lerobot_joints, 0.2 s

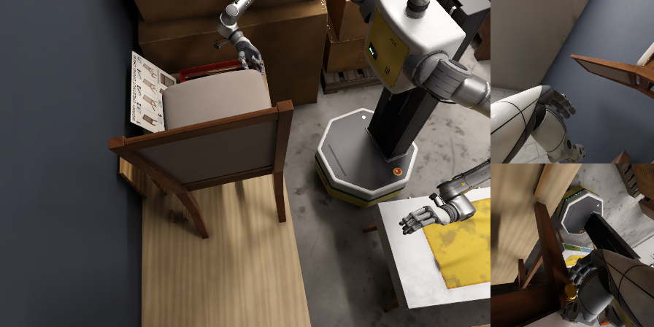R joints 48 70 -46 97 145 -77 147, 566 -217 396, 16 99 1, -68 12 -72, 49, tips 13 18 134, 26 83 135, 7 83 135, -11 43 69. L joints -55 46 12 120 46 45 -8, 314 578 345, 96 12 -27, -28 12 -95, 59, tips 12 -13 134, 25 -89 135, 6 -89 135, -11 -89 131. Torso joints 685. Base. Camera 825 748 1598, -6 -44 -90, -93 34 -10
{"right_j1.pos": 47.8, "right_j2.pos": 70.3, "right_j3.pos": -45.8, "right_j4.pos": 96.5, "right_j5.pos": 145.4, "right_j6.pos": -77.0, "right_j7.pos": 147.1, "right_grip.pos": 47, "right_thumb_x.pos": 13.3, "right_thumb_y.pos": 18.3, "right_thumb_z.pos": 133.8, "right_index_x.pos": 26.1, "right_index_y.pos": 83.2, "right_index_z.pos": 135.4, "right_middle_x.pos": 7.0, "right_middle_y.pos": 83.0, "right_middle_z.pos": 135.2, "right_ring_x.pos": -11.0, "right_ring_y.pos": 43.4, "right_ring_z.pos": 69.4, "left_j1.pos": -55.2, "left_j2.pos": 45.8, "left_j3.pos": 11.8, "left_j4.pos": 119.9, "left_j5.pos": 46.0, "left_j6.pos": 45.1, "left_j7.pos": -8.3, "left_grip.pos": 57, "left_thumb_x.pos": 12.4, "left_thumb_y.pos": -13.2, "left_thumb_z.pos": 134.2, "left_index_x.pos": 24.9, "left_index_y.pos": -88.9, "left_index_z.pos": 135.5, "left_middle_x.pos": 6.4, "left_middle_y.pos": -88.7, "left_middle_z.pos": 135.4, "left_ring_x.pos": -11.3, "left_ring_y.pos": -89.5, "left_ring_z.pos": 131.5, "t1.pos": 684.6, "forward.pos": 0.0, "left.pos": 0.0, "turn_left.pos": 0.0}

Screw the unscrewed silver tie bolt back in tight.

{"right_j1.pos": 47.8, "right_j2.pos": 70.3, "right_j3.pos": -45.8, "right_j4.pos": 96.5, "right_j5.pos": 145.4, "right_j6.pos": -77.0, "right_j7.pos": 147.1, "right_grip.pos": 48, "right_thumb_x.pos": 12.8, "right_thumb_y.pos": 18.3, "right_thumb_z.pos": 133.8, "right_index_x.pos": 25.1, "right_index_y.pos": 83.2, "right_index_z.pos": 135.4, "right_middle_x.pos": 7.1, "right_middle_y.pos": 82.9, "right_middle_z.pos": 135.1, "right_ring_x.pos": -11.0, "right_ring_y.pos": 43.4, "right_ring_z.pos": 71.4, "left_j1.pos": -55.3, "left_j2.pos": 45.8, "left_j3.pos": 11.8, "left_j4.pos": 119.9, "left_j5.pos": 46.0, "left_j6.pos": 45.1, "left_j7.pos": -8.3, "left_grip.pos": 58, "left_thumb_x.pos": 12.8, "left_thumb_y.pos": -12.9, "left_thumb_z.pos": 134.4, "left_index_x.pos": 24.9, "left_index_y.pos": -89.1, "left_index_z.pos": 135.5, "left_middle_x.pos": 6.3, "left_middle_y.pos": -88.5, "left_middle_z.pos": 135.4, "left_ring_x.pos": -11.3, "left_ring_y.pos": -89.6, "left_ring_z.pos": 130.9, "t1.pos": 684.6, "forward.pos": 0.0, "left.pos": 0.0, "turn_left.pos": 0.0}
